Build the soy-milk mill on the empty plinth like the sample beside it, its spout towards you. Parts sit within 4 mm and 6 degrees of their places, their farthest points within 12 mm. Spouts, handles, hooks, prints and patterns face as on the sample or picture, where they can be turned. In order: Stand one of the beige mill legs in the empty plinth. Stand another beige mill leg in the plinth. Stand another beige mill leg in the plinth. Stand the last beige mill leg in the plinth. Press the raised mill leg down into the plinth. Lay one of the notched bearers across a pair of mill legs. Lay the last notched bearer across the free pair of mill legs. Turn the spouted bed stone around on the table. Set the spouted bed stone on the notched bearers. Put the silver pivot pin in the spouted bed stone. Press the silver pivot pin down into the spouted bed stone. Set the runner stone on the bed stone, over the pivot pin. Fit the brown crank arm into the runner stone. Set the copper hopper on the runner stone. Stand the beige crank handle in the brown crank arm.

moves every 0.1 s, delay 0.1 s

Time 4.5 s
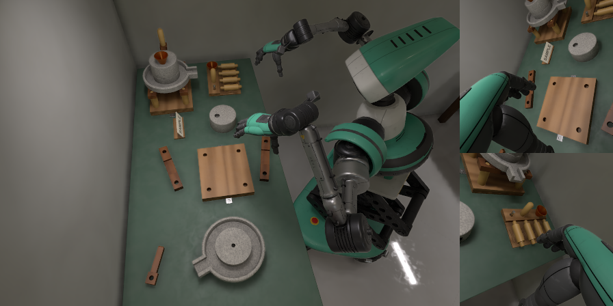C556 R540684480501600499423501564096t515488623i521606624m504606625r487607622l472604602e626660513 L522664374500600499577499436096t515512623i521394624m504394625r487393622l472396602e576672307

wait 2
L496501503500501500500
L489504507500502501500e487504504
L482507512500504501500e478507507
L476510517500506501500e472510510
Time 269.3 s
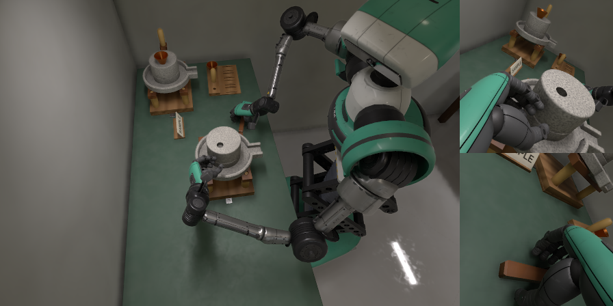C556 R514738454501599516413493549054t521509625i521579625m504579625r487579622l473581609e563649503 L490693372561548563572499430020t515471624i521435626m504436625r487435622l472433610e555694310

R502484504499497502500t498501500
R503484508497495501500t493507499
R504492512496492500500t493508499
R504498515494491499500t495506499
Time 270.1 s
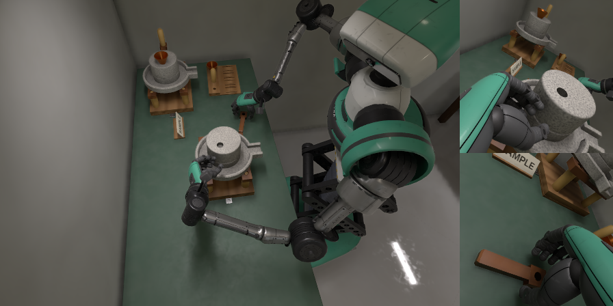C556 R516733462499600506406497533048t516515624i521579626m504579625r487579622l473581609e581644514 L489693372561548563572499431020t515471624i521435626m504436625r487435622l472433610e555694310

R503500511496493499500
R501500507497496499500
R501500503
hold
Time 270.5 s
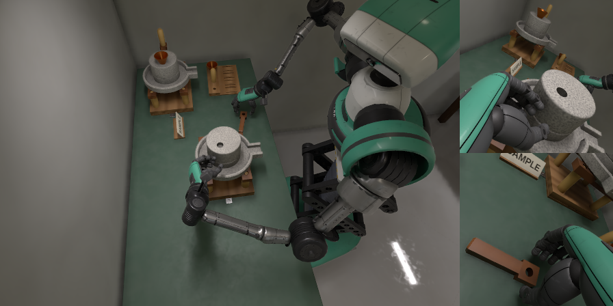C556 R517733466500600500403500523049t515515624i521579626m504579625r487579622l473581609e591643517 L489693372561548563572499431020t515471624i521435626m504436625r487435622l472433610e555694310

hold
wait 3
R500501500
hold
hold
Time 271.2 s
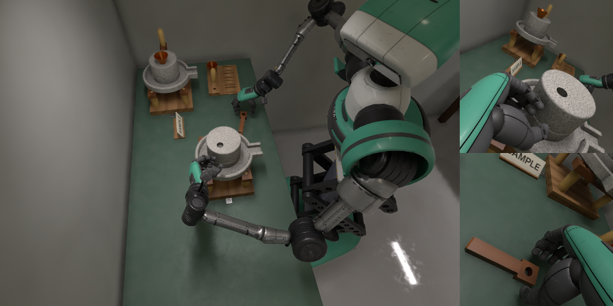C556 R517733466500600499403501523049t515515624i521579626m504579625r487579622l473581609e591643518 L489693372561548563572499430020t515471624i521435626m504436625r487435622l472433610e555694310

R500500500
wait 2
R500498500499498500500
R500496501497497501500
R500494502494497501500
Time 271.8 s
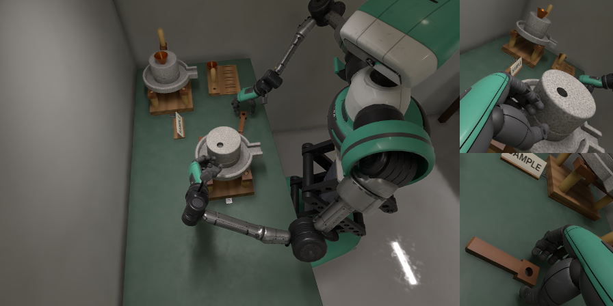C556 R517733466500600498402501521049t515515624i521579626m504579625r487579622l473581609e591643518 L489693372561548563572499430020t515471624i521435626m504436625r487435622l472433610e555694310

R500494502492496501500
R499496502492496501500
R499501502494496501500
R499509501496498501500
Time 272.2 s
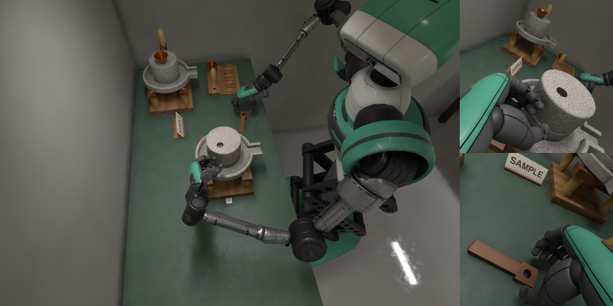C556 R517731467499599488401501516049t515515624i521579626m504579625r487579622l473581609e597642519 L489693372561548563572499430020t515471624i521435626m504436625r487435622l472433610e555694310

R500516500
R500518500
R500515500
R500508500
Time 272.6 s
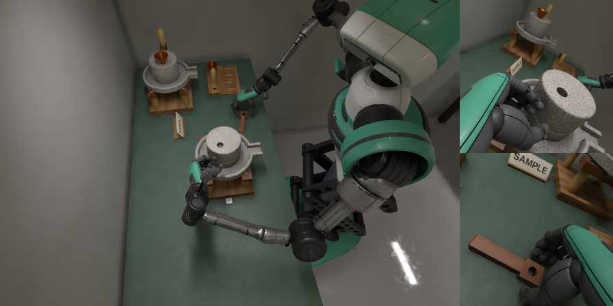C556 R517738467499599486401501515048t515515624i521579626m504579625r487579622l473581609e596644519 L489694372561548563572499430020t515471624i521435626m504436625r487435622l472433610e555694310

hold
R501500500
Rt500503500i500497500m500497500r500497500l500496500
Rt500505500i500495500m500495500r500495500l500493500
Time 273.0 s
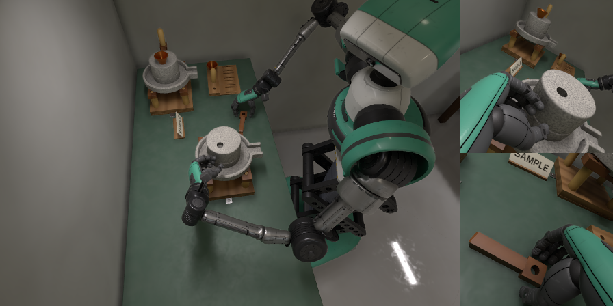C556 R517739467499599486401501515048t515515624i521578626m504579625r487579622l473581609e595645518 L489693372561548563572499430020t515471624i521435626m504436625r487435622l472433610e555694310

Ri500495500r500495500
R500500500t500504500i500495500m500495500r500495500l500494500
Rt499504500i500494500m500495500r500495500l500494500
Rt499504500i500495500m500495500r500495500l500494500
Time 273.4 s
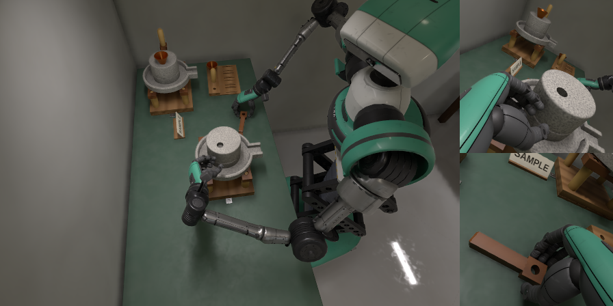C556 R517739467499599486401501515037t516520624i521572626m504573625r488573622l473573609e595645518 L489693372561548563572499430020t515471624i521435626m504436625r487435622l472433610e555694310

Rt500504500i500494500m500495500r500495500l500495500
Rt500505500i500494500m500495500r500495500l500495500
Rt500500499i500499500m500495500r500495500l500495500
Rt500502500i500498500m499500500r500494500
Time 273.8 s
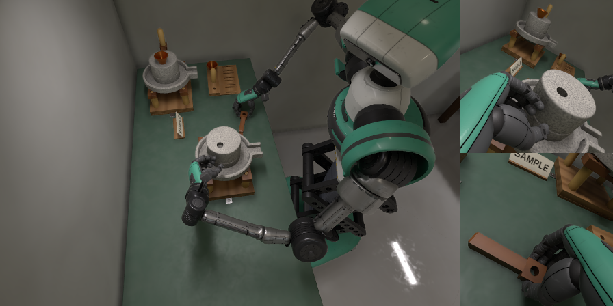C556 R517739467499599486401501515029t515523625i521567626m504567625r488567622l473566609e595645518 L489693372561548563572499430020t515471624i521435626m504436625r487435622l472433610e555694310

Rt502519495i499490497m500497498
Rt504536487i499481494m500493497
Rt506546478i499475489m501488495
Rt505543479i499474489
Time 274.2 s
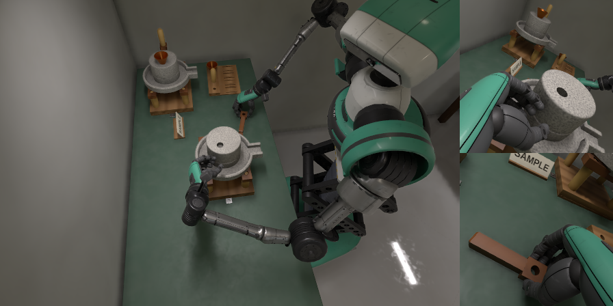C556 R517739466499599486401501515026t515526624i521567626m504567625r488561622l473564609e595645518 L489693372561548563572499430020t515471624i521435626m504436625r487435622l472433610e555694310

Rt505542480i499472489m500486495r500499500l500499500
hold
hold
hold
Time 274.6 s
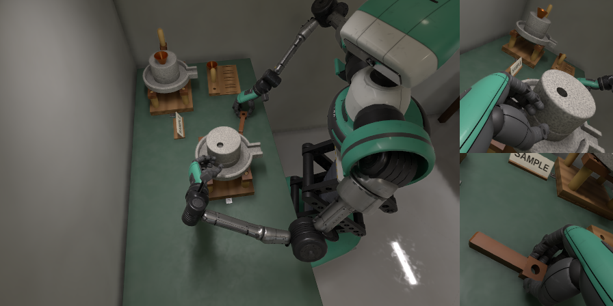C556 R517739466499599486401501515026t515527624i522568626m504568625r488561622l472563609e595645518 L489693372561548563572499430020t515471624i521435626m504436625r487435622l472433610e555694310

R500494500
R500487499
R500477495500501500500
R500469490500503500500
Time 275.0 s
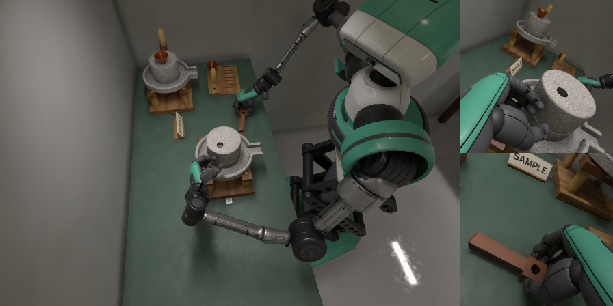C556 R517736466499599486401501515026t515527624i522568626m503568625r488560622l472563609e596644519 L489694372561548563572499430020t515471624i521435626m504436625r487435622l472433610e555694310

R501464484500505500500
R501462478500506501500
R501461474500507501500m501484494
R500459471500508500500
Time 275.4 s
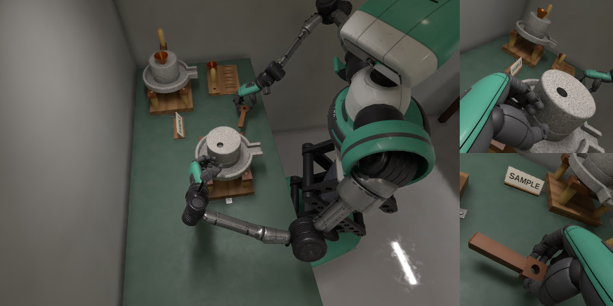C556 R517721459496599486402500522026t515527624i522567626m503568625r488560622l472563609e598642519 L489693372561548563572499430020t515471624i521435626m504436625r487435622l472433610e555694310

R501459468500509500500e473489494
R500459467501509501500e466487491
R499462466501508501500e461485487
R498465466500508500500e460484485
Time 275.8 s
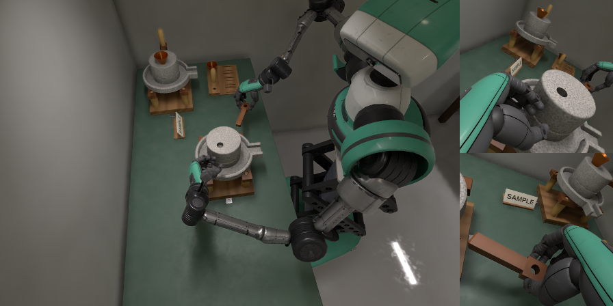C556 R517704447494599488406498534026t515527624i522567626m504568625r488560622l472563609e588638517 L489694372561548563572499430020t515471624i521435626m504436625r487435622l472433610e555694310

R496470466500507500500e458485480
R495476469500505500500e462487478
R494485475500503500500
R495493483
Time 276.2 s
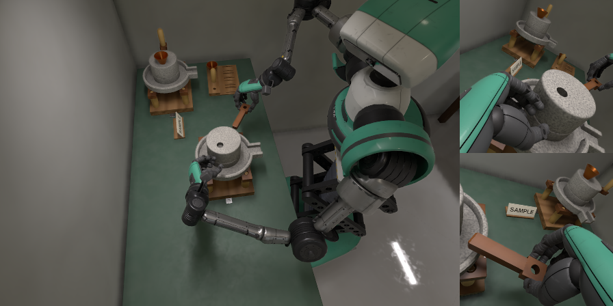C556 R515693433493599488409498542026t515527624i522567626m504568625r488560622l472563609e572632509 L489694372562548563572499430020t515471624i521435626m504436625r487435622l472433610e555694310

R497498492
R499499497
hold
hold
R500500499500501500500 L502500501
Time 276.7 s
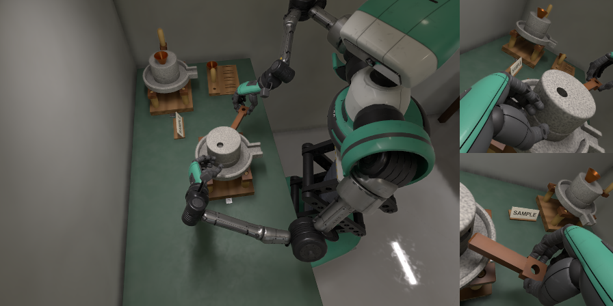C556 R514692430493599488410498543026t515527624i522567626m504568625r488560622l472563609e567631506 L489693372561548563572499430020t515471624i521435626m504436625r487435622l472433610e555694310

R499500497500502501500 L503500502
R499500495
R498500494500501501500
R498500494
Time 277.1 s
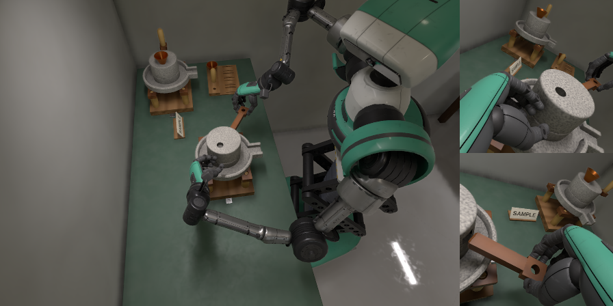C556 R514692429492599488410498544026t515527624i522567626m504568625r488560622l472563609e565631505 L490694372561548563572499431020t515471624i521436626m504436625r487435622l472433610e556695310

R497500494t506541481
R497500494 Li501500500
R498499494
R499499495 Li501499500
